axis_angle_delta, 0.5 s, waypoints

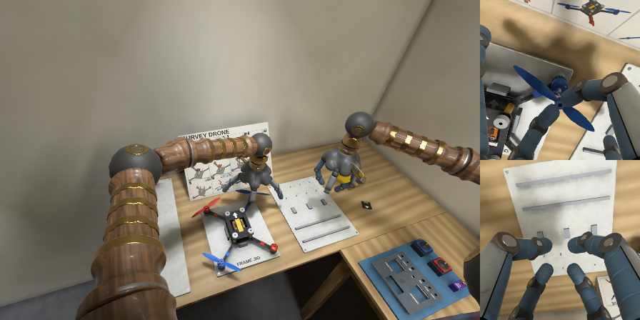R 552 -399 190, 0 0 -100, 80 61 0, 38, tips 0 -29 179, 29 0 179, 0 29 179, -29 1 179. L 680 -131 80, 5 -2 -100, 90 -43 5, 11, tips 0 15 162, 121 0 175, 0 -15 162, -121 0 174. Base. Camera 116 170 852, 68 -28 -68, -33 -94 6

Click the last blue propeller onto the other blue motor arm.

right position: 0.0 0.0 0.0; gripper: 3.9; thumb: 0.0 -0.1 0.0; index: 0.1 0.0 0.0; middle: 0.0 0.1 0.0; ring: 0.0 0.0 0.0
left position: 0.5 0.0 -2.7; rotation: -0.02 1.00 -0.03 0.4; gripper: 0.0; thumb: 0.0 -0.2 -0.2; index: 0.0 0.0 0.0; middle: 0.0 0.3 -0.2; ring: 0.0 0.0 0.0
base: 0.0 0.0 0.0
